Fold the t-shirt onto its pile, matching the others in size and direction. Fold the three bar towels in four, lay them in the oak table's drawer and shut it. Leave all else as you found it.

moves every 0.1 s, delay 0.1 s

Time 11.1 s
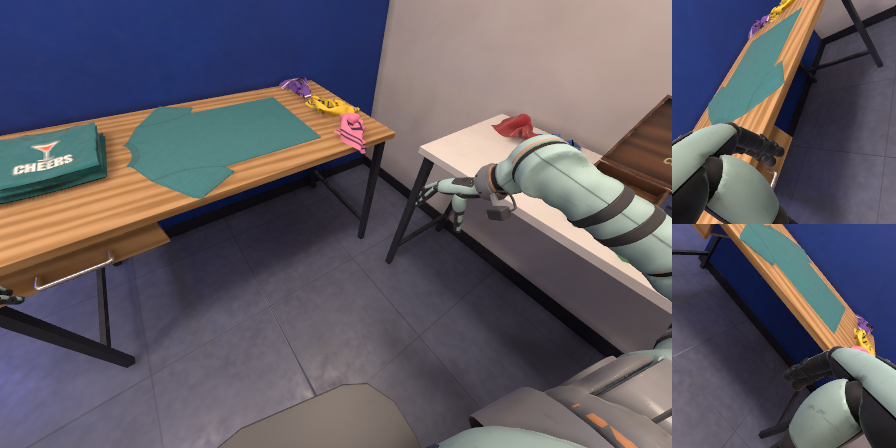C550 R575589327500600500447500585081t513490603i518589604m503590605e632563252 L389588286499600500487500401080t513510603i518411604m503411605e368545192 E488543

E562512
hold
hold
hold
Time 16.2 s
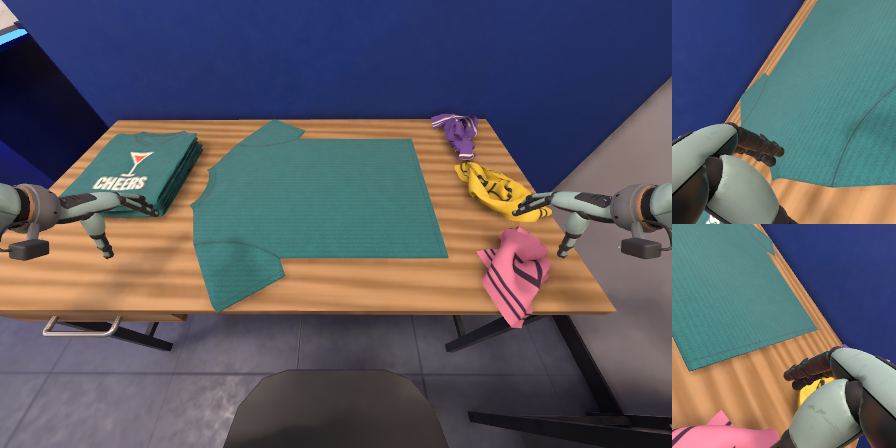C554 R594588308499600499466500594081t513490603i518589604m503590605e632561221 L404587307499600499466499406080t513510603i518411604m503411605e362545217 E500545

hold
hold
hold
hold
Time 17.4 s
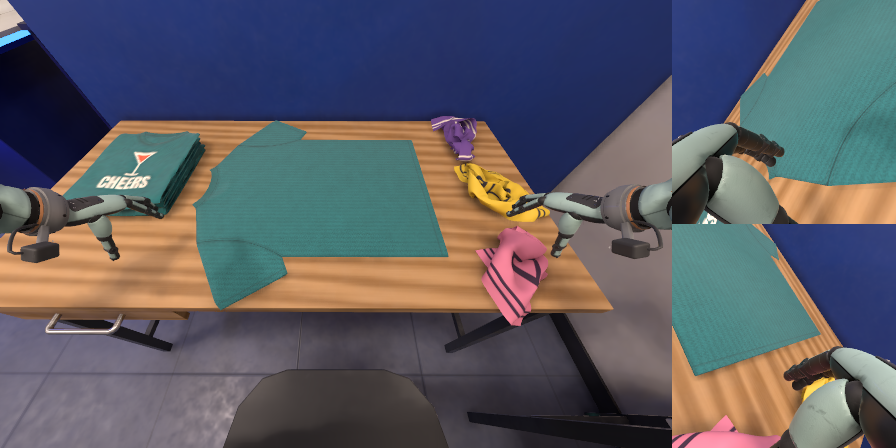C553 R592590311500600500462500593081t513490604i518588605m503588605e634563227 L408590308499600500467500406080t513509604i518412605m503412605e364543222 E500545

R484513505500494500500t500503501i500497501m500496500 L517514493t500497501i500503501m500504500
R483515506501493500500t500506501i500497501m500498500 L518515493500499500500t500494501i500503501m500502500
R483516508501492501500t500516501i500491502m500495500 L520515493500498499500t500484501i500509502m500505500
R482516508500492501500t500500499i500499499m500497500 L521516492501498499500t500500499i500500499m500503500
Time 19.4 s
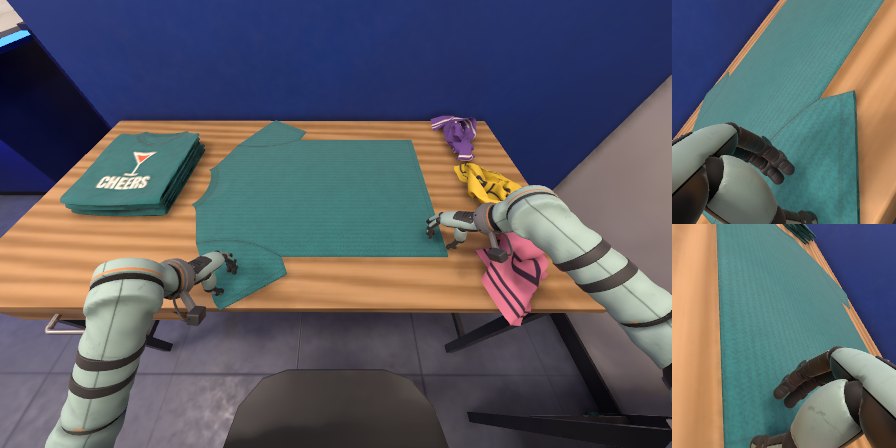C553 R563618324500600500429500570040t513514605i518565606m504566605e620586249 L440618298500600500474500403040t513487605i518435606m504434605e407616221 E500545

Rt500499500
R500499499 L499499499
R500502499 L500501498
R500504499 L500504498
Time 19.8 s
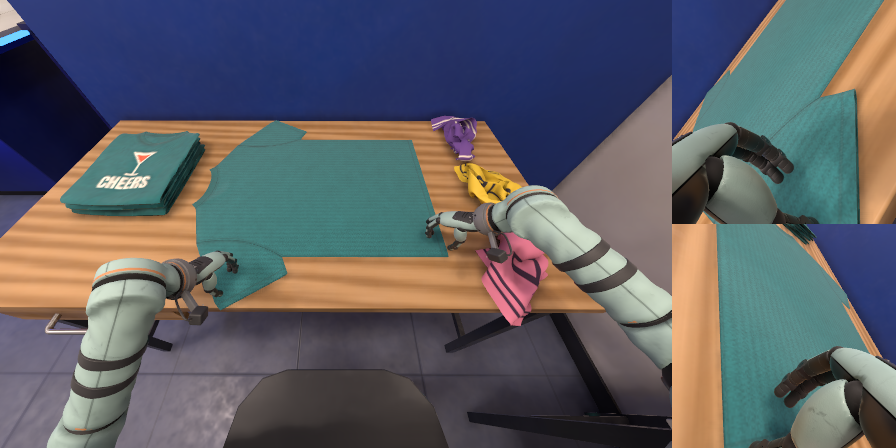C553 R563618324500600500429500570042t512512604i518566606m504566606e620586249 L440618298500600500475500403042t512488604i518434606m504433605e407616221 E500545

R500505499 L500506498
R499506499 L499507498
R499507498 L499507499
R500506498 L500506499501500500500
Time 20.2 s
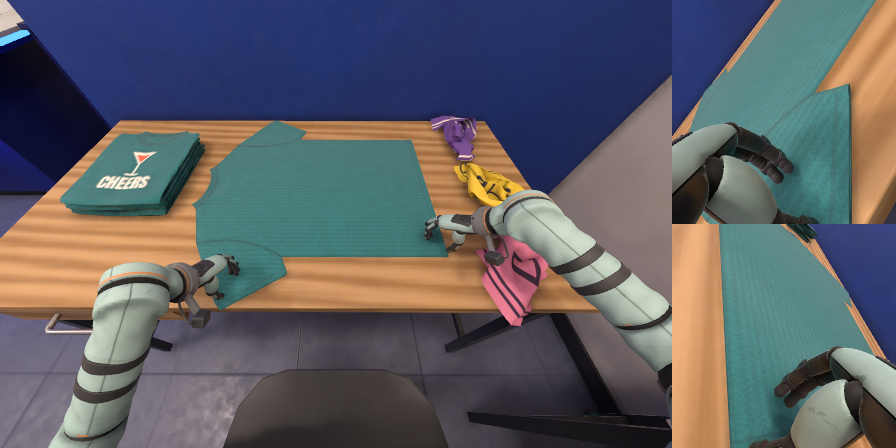C553 R563622324500600500429500570042t512512605i518566606m504566606e619588248 L440622297500600500475500403042t512488604i518434606m504433605e408617218 E500545

R500505499 L500505499
R499503499 L499503499
hold
L500499499
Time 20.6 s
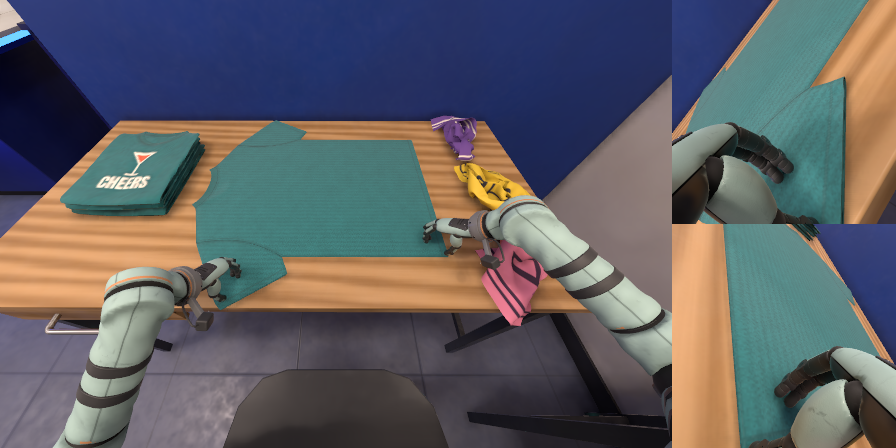C553 R563624324500600500429500570042t512512605i518566606m504566606e619589247 L440624297500600500475500403042t512488604i518434606m504433605e409617216 E500545

L500499499
hold
R500499500 L500500500
R500501500 L500501500
R500501500 L500501500
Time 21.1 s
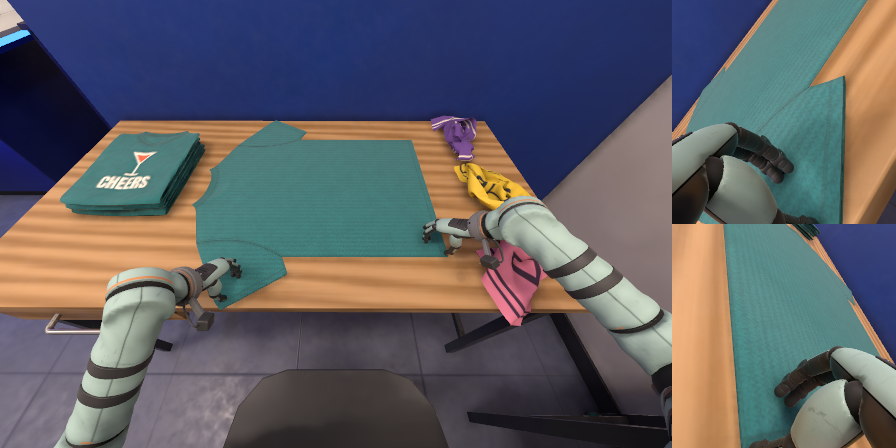C553 R563625324500600500429500570042t512512605i518566606m504566605e619589247 L440625297500600500475500403042t512488604i518434606m504434605e409617216 E500545

hold
L500500500499501500500
hold
L500500499500500500500
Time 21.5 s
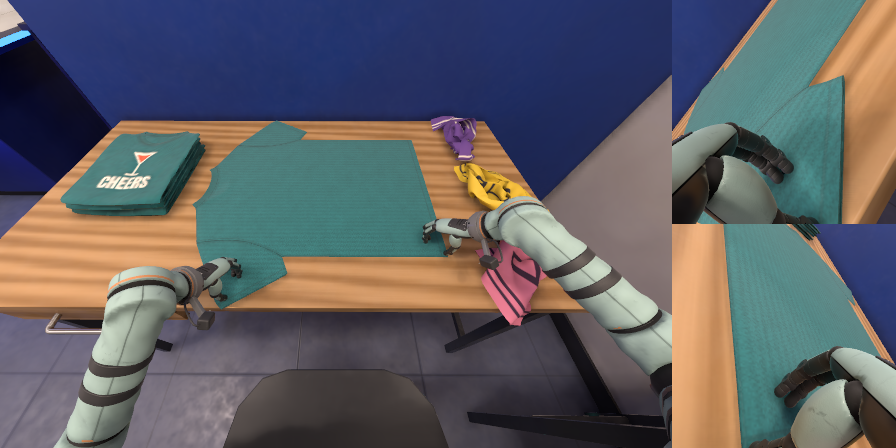C553 R563625324500600500429500570042t512512605i518566606m504566605e619589248 L440625298500600500474500403041t512488604i518434606m504434605e409617217 E500545

R500500499 Lm500499500
Li500499499
R499500500t501504500i500497500m500499500 L500500500t501496500i500503500m500501500
R498501501t501513498i500491498m500495499 L500501501t501486498i500509499m500504499
R498501501t502526494i500483496m500491498 L500501502t502474494i500517497m500508498
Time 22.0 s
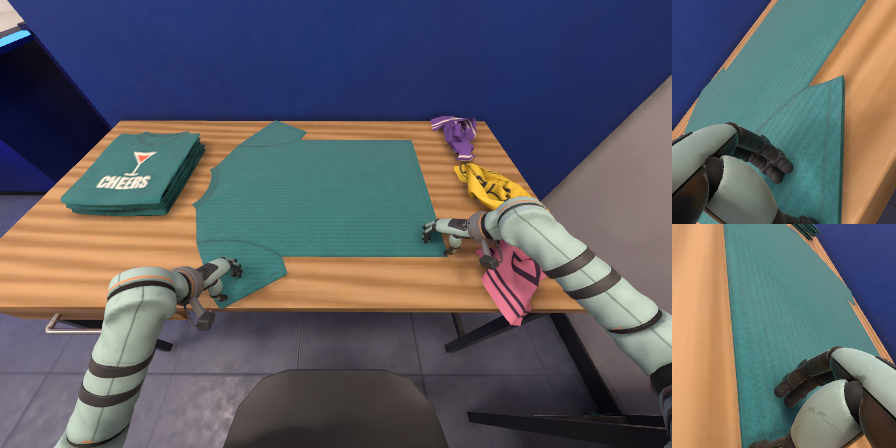C553 R563625324500600500429500570039t512513605i518565606m504565605e618590248 L440625298500600500474500403040t512487604i517435605m504434605e409617217 E500545

R498501501t504537486i499475492m500486496 L500501502t504462485i499526492m500514496
R498500501t504534484i499476491m500486496 L500500502t504466484i499525491m500515497
R498499501t502519491i500485495m500489498 L501499502t502480491i500516494m500512498
R498498501t502512495i500488496 L501499501t502488495i501512496m500506500
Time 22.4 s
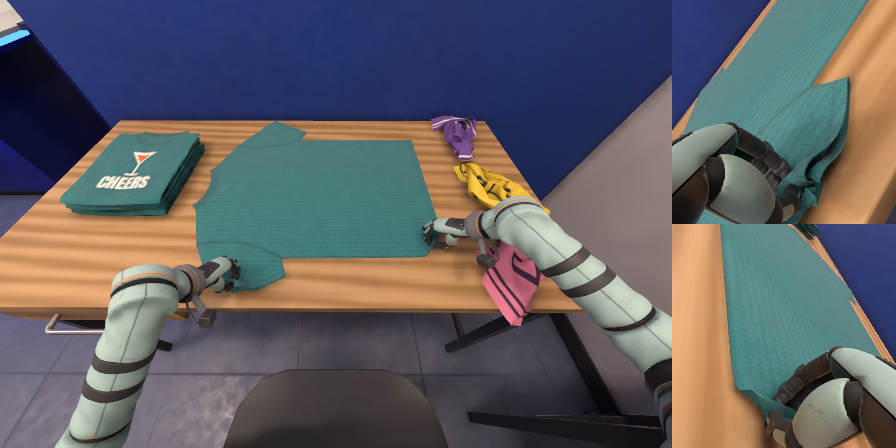C553 R562625325500600500429500570001t514538599i516550602m504552602e618590248 L440625299500600500474500403000t513461598i516450602m504449602e409617218 E500545

R498498501t501508497i501489497m500496500 L500499501t502492498i501511497m500502501
R498499501t501510496i499488496m500495499 L500499502t501496499i499509498
R498499501t500507498i500490497m500496499 L500499502t501499501i499507499m500501501e504502504
R497499501t501513494i499486495m500494498 L501499502t501497500i499509498m500502500e504502503
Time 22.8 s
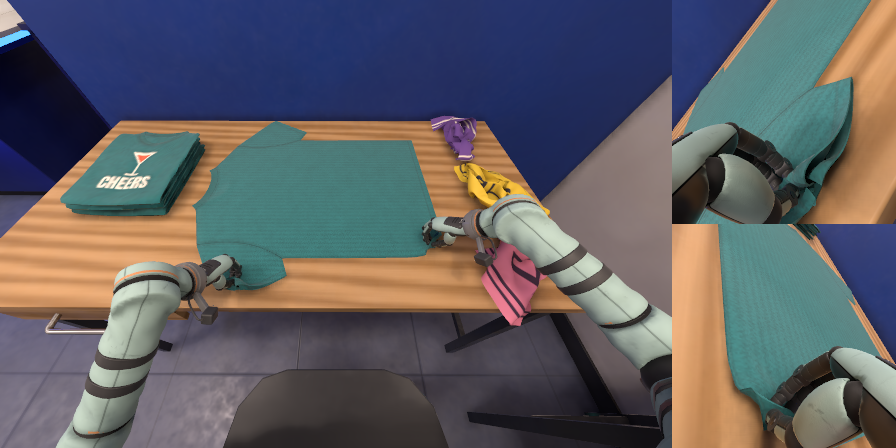C553 R561625326500600500429500570001t514537600i517550604m504551603e617590250 L441625300500600500474500403000t513461599i518451604m503451603e410617219 E500545

R497499502t501513495 L501499503t501498500i499507498e502501503
R497499502t503522488i499480491m500490496 L500500503t502488495i499513495m500505499
R497500502t504526485i500477489m501489496 L500500503t504476486i499521489m501509496
R497500502t504526484i499476488m501489495 L501500503t505474483i499523487m501510495
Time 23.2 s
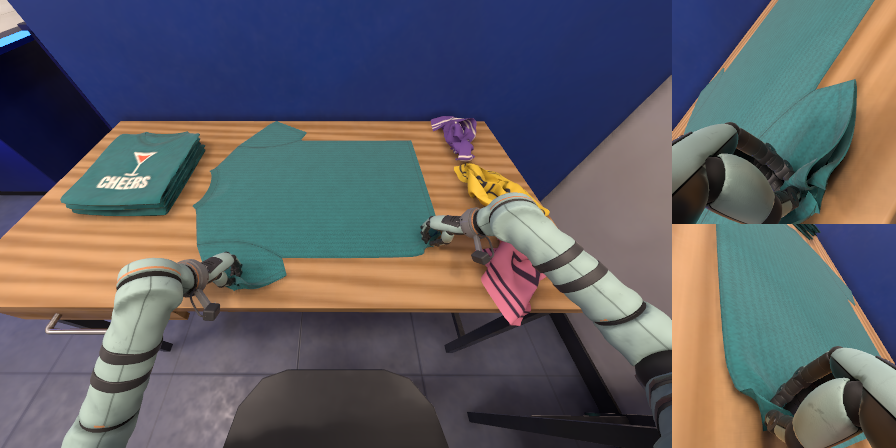C553 R560625327500600500429500570000t514537601i517550604m503550604e616591251 L441625302500600500474500403000t513462601i518452604m503453603e410618221 E500545

Rt504527483m501488495 Lt505473483i499524487m501510495
Rt504528482i499475486m500488494
Rm500487494 Li499525487
Ri498474487 Lt505473482m499511495
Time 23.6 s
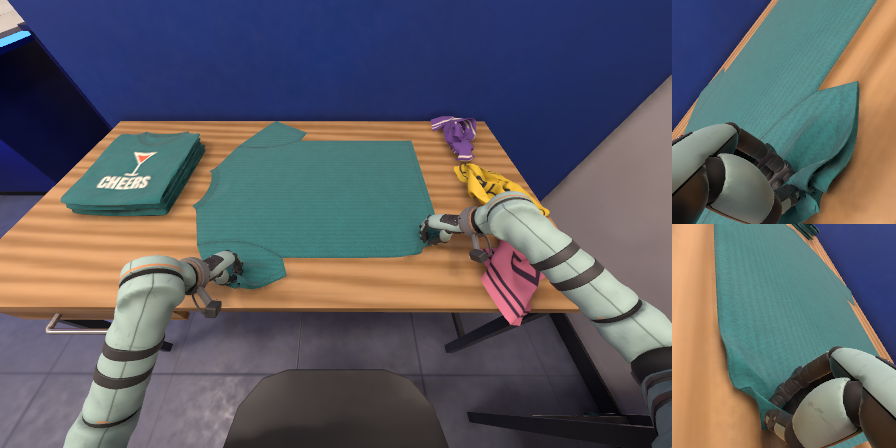C553 R560625328500600500429500570000t515537601i518549605m503549604e616591252 L441625302500600500474500403000t513461601i517452605m505453603e410618222 E500545

Li499526486
Rt504529482i498474486 Lt506472482m500512495
Rt504530481i498474485m501487493
hold
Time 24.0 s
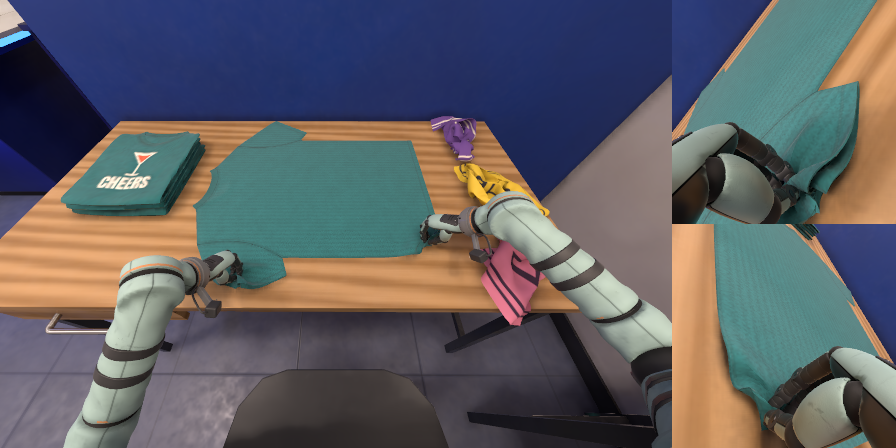C553 R560625328500600500429500570000t515537601i518549605m502548605e616591252 L441625302500600500474500403000t512461601i517452605m503454604e410618222 E500545

Ri498473485 Lt506472481i498526485m501511494
Rm504487494
hold
hold
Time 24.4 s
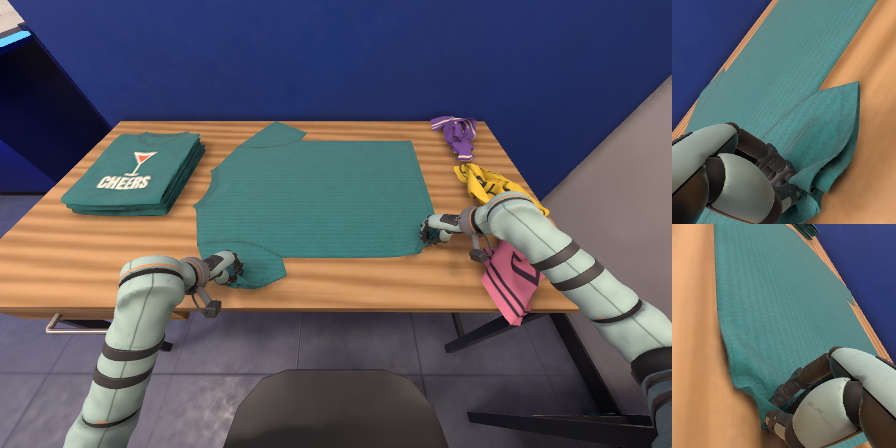C553 R560625328500600500429500570000t515536601i518549605m505548605e616591252 L441625302500600500474500403000t514461601i519453605m507454604e410618222 E500545

hold
Rm498487493
Rt503531480
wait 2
R500498500 L500498500
R500496500 L500494500
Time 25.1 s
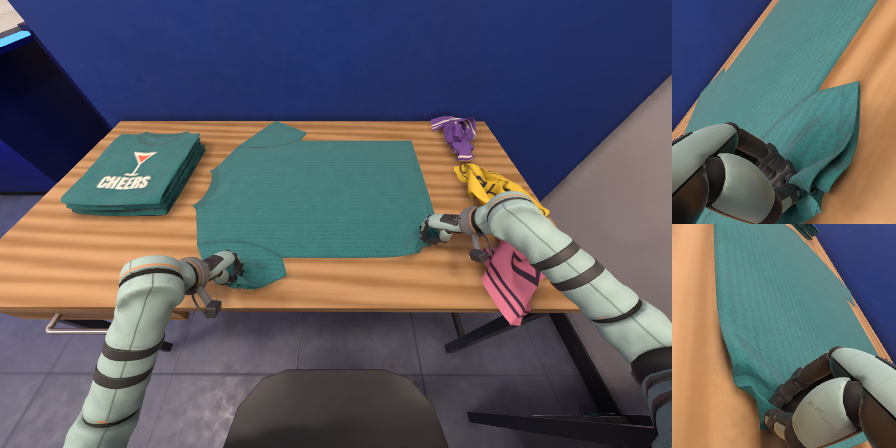C553 R560625328500600500429500570000t515537602i518549605m505548605e616590252 L441625302500600500474500403000t514461601i519453605m507454604e410618222 E500545

R500493501m499486492 L500491500
R500490501 L500489500
R500490501e499499503 L500489500
R499490501 L499489500
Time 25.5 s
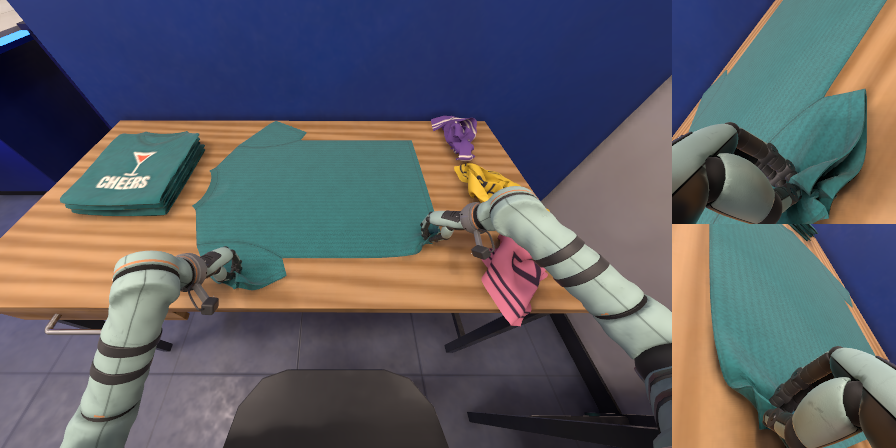C553 R560622328500600500429500570000t515537602i518549606m506548605e616589253 L441621303500600500474500403000t514461601i519453605m507454604e409617225 E500545

R499491501 L499490500
R500493500 L500492500
R500496500 L500495500
hold
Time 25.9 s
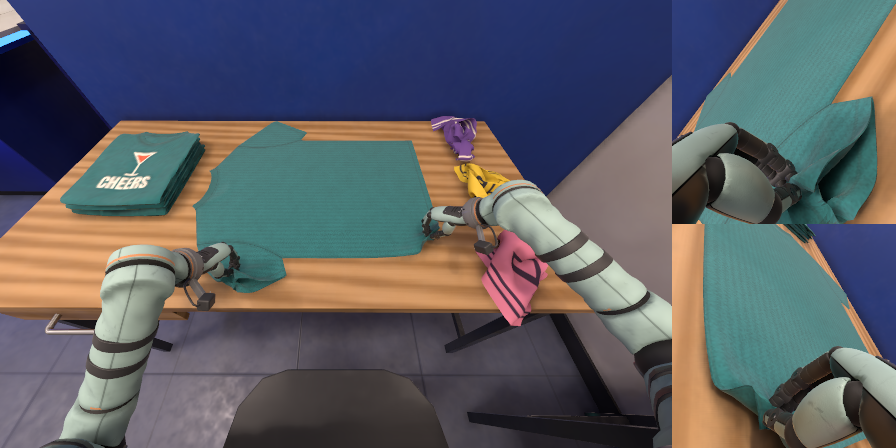C553 R560619329500600500429500570000t515537602i518549606m506548605e617588254 L441618303500600500474500403000t514461601i519453605m507454604e408617227 E500545

R500498499
hold
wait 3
R500497500 L499492502
R500495500 L499485504
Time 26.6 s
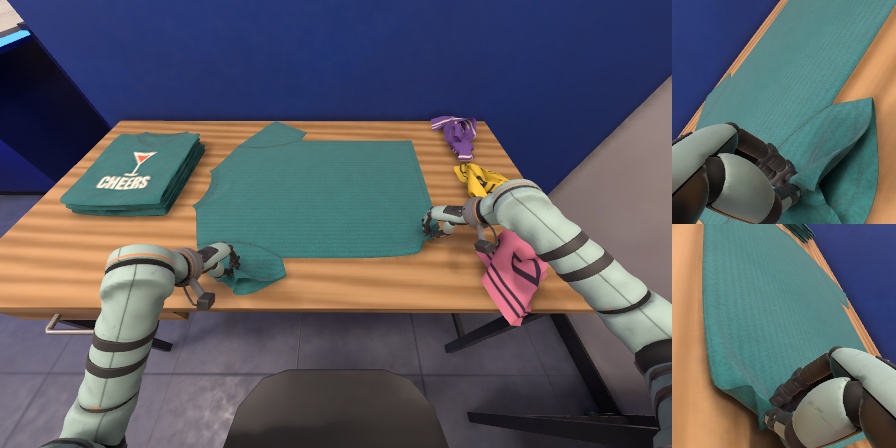C553 R560619329500600500429500570000t515537602i518549606m506548605e617588254 L441617303500600500474500403000t514461601i519453605m507454604e408616229 E500545

R500494501 L499483505
R500494502500499500500 L499482506e496496521
R500493502 L499481508e496494523
R501493502501498500500 L499481509e493491524
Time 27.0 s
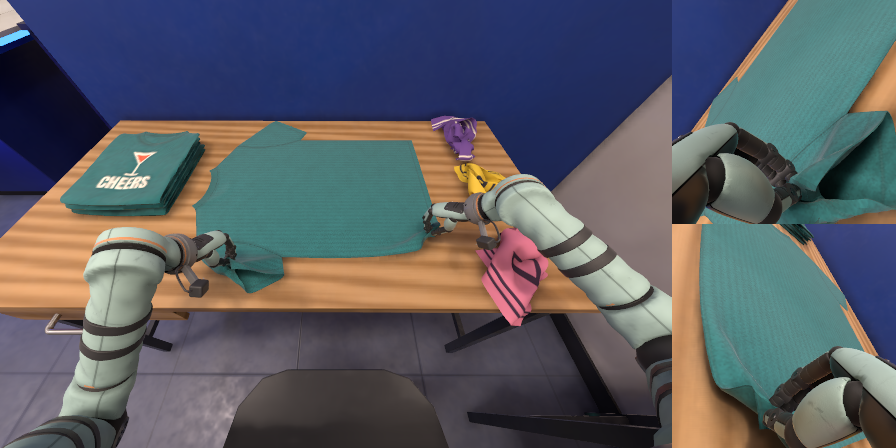C553 R560616330500600500428500570000t515537602i518549606m506548605e617586255 L441609307500600500474500403000t514461601i519453605m507454604e406614238 E500545

R501492503 L499481510e492489524
R500492504500499499500 L499481512e493488525
R499491505500498499500 L499482515e494488525
R499491506500498500500 L500483516e496487525
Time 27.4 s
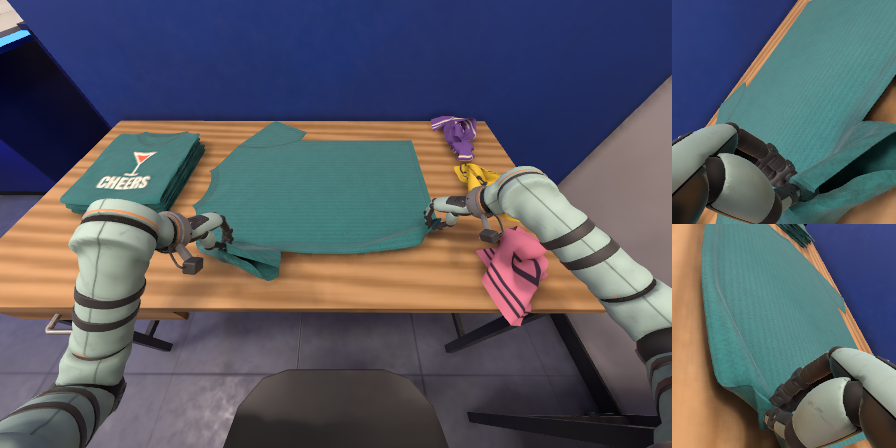C553 R560614332501600500426500567000t515537602i518549606m506548605e617585258 L441602312500600500474500403000t514461601i519453605m507454604e402609249 E500545

R500492507 L500483518e498487525
R500492507500498500500 L500483520e500487525
R500492508 L499484522e502488524
R500493509500498500500 L499485523e505489523
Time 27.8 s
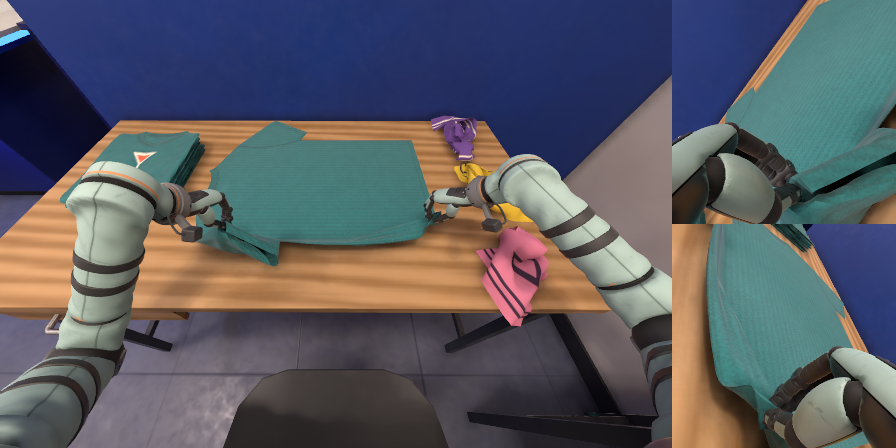C553 R560611336500600500425500566000t515537602i518549606m506548605e616583261 L441595322500600500474499403000t514461601i519453605m507454604e401603259 E500545

R500494509500497500500 L500487525e508490522
R500494509501497500500 L500488526e511491522
R500495510501498500500 L500490527e513492521
R501496510500498500500 L499492528e514493519
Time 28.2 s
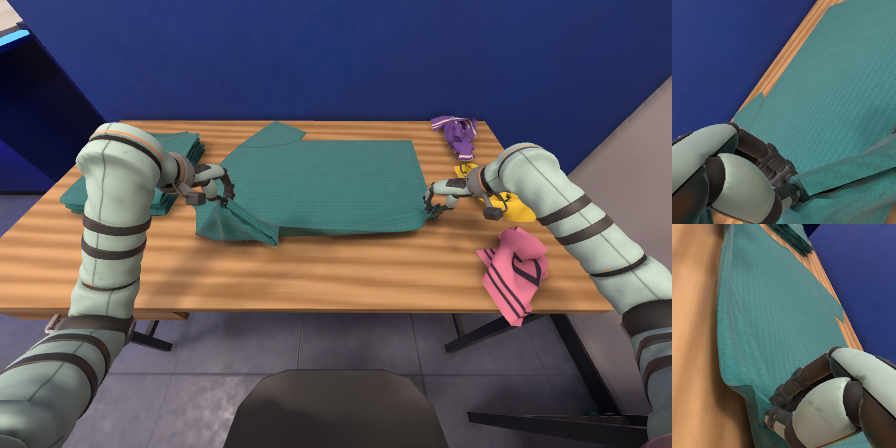C553 R560609340500600500422500563000t516537602i518549606m506548605e614582265 L440590334500600499474499403000t514461601i519453605m507454604e405598269 E500545

R500497510500498500500 L499495529e515494517
R500498510500497500500 L500497529e515494516
R500498510501497500500 L500499528e514493515
R500498510501498500500 L499499528e513493515
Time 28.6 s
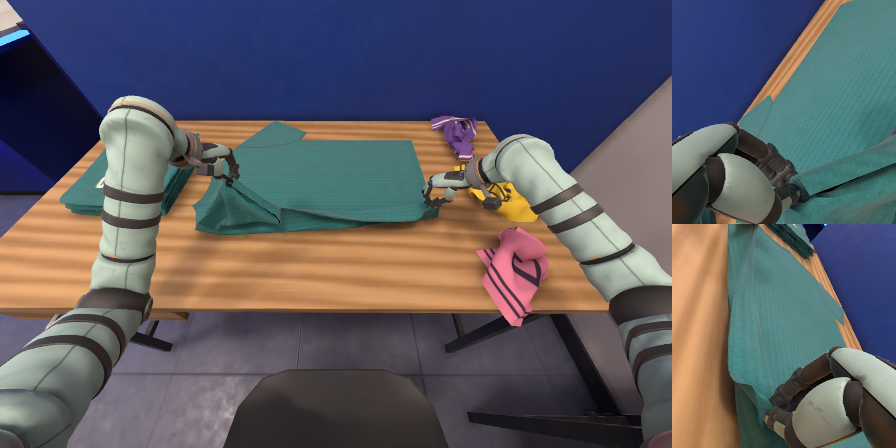C553 R561609345500600500419500559000t516537602i518549606m506548605e611581269 L440589347500600499474499403000t514461601i519453605m507454604e411594276 E500545

R500499509500498500500 L499501528
R500501509500498499500 L500504527
R500501509501498499500 L499506525
R500502508501498500500 L499508524
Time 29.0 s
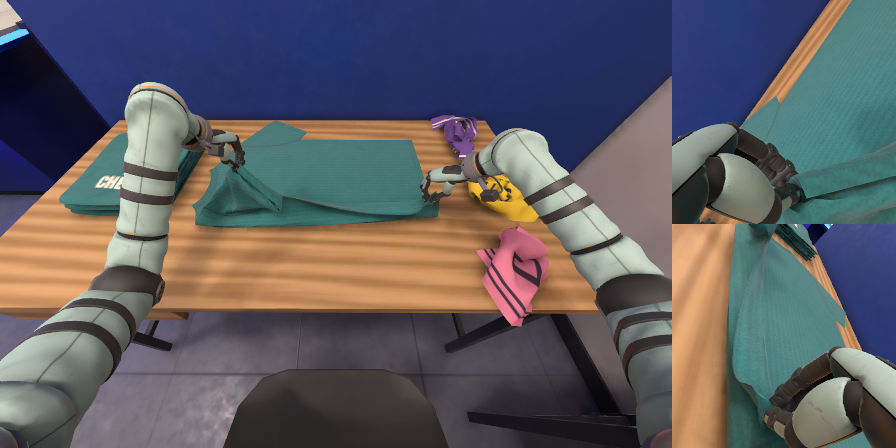C553 R561609350500600500418500557000t516537602i518549606m506548605e608581272 L440591359500600499474499403000t514461601i519453605m507454604e415590282 E500545

R500502507500498500500 L500509522
R500502507500498500500 L500509521
R500503506500498500500m498486493 L499511519
R500504506 L499511517
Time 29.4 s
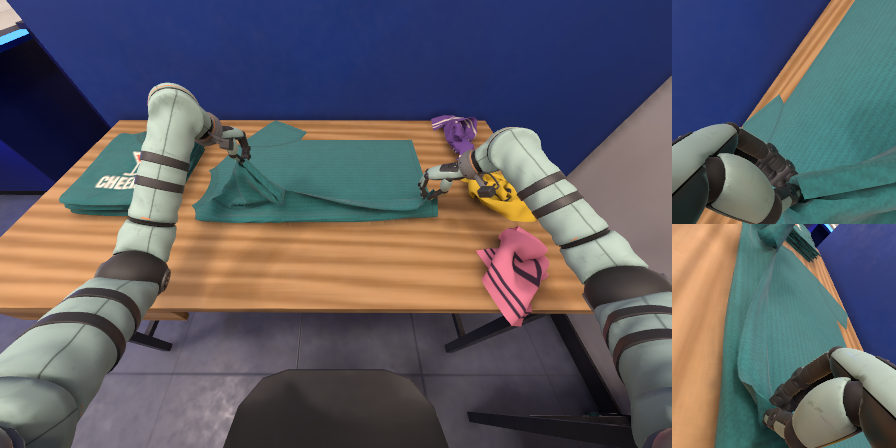C553 R561611353500600500416500554000t516537602i518549606m505548605e605581275 L440596370500600499474499403000t514461601i519453605m507454604e418587285 E500545

R500503505501499500500 L499511515
R500503504501499500500t504531480i498471484 L499511513
R500503503500499499500 L500511511
R500503503500499499500 L500510509
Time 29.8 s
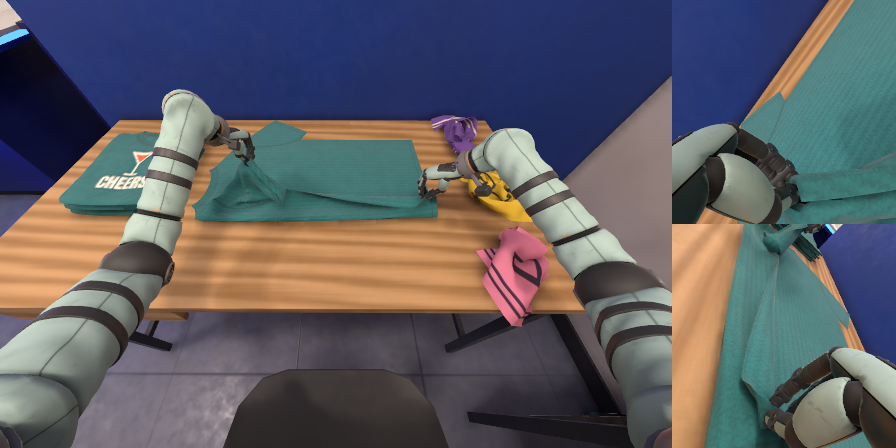C553 R561613356500600500415500552000t515537602i518550606m500546605e603581277 L440601376500600499474499403000t514461601i519453605m507454604e420585288 E500545

R500503503500499500500t504532479 L499510508
R499502502 L499509506
L500504502
R500499499m504487493 L500500499
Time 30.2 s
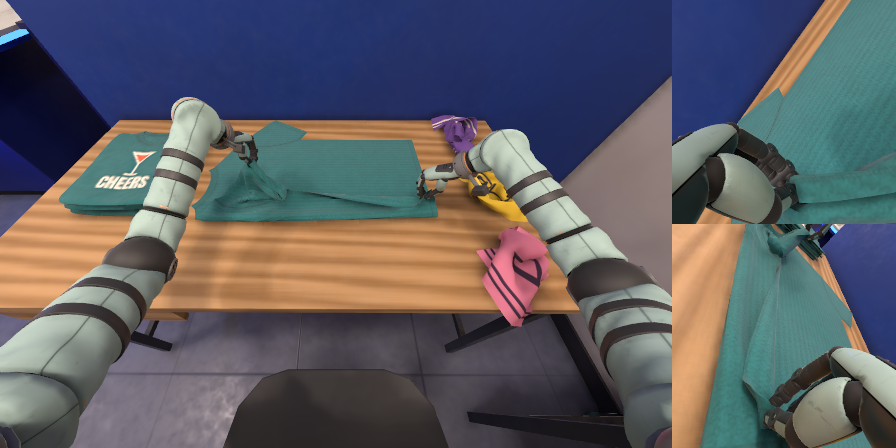C553 R561615357500600500414500552000t515537602i518550606m500546605e602582278 L440605379500600500474500403000t514461601i519453605m507454604e421584288 E500545

hold
Ri498470483
L500498499
hold
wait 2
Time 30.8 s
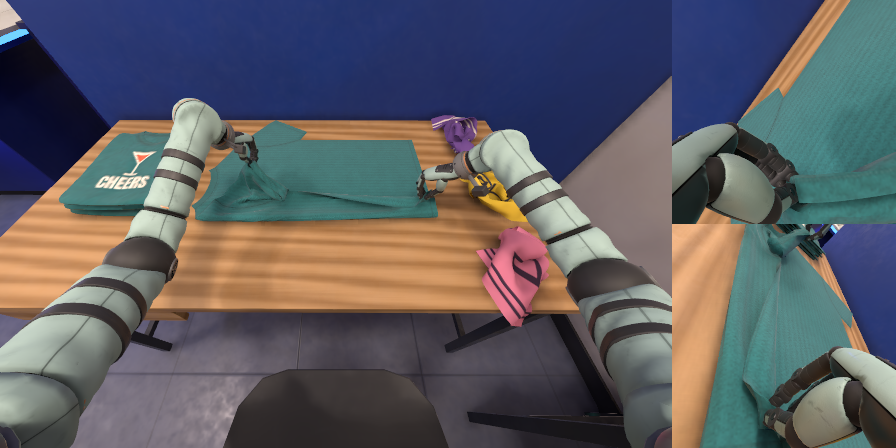C553 R561615357500600500414500552000t515537602i518550606m500546605e602582278 L440605379500600500474500403000t514461601i519453605m507454604e421584288 E500545

L500499499
R500500499 L500504502
R500503500 L500510505
R500505501 L499514508
R500506501 L499516508
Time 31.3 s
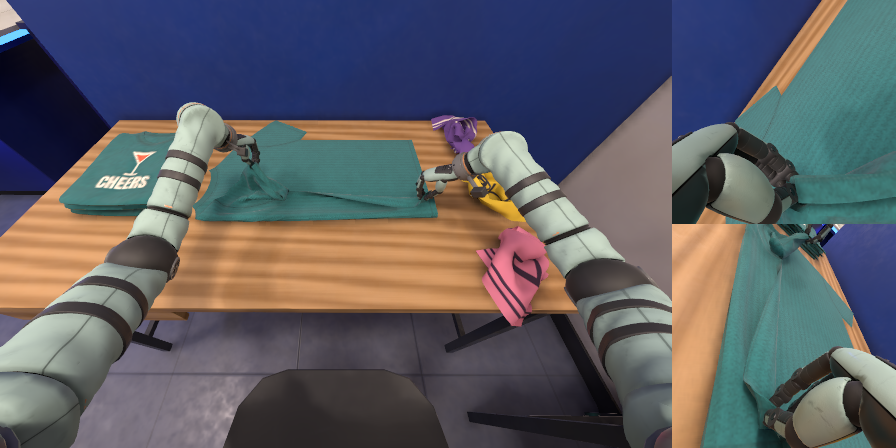C553 R561617358500600500414500552000t515537602i518550606m500546605e601582278 L440610382500600500474500403000t514461601i519453605m507454604e422583290 E500545

R500506501500499500500 L500518507
R500506500 L500519506
R499505500501499500500 L500516505
R499504499 L500512503
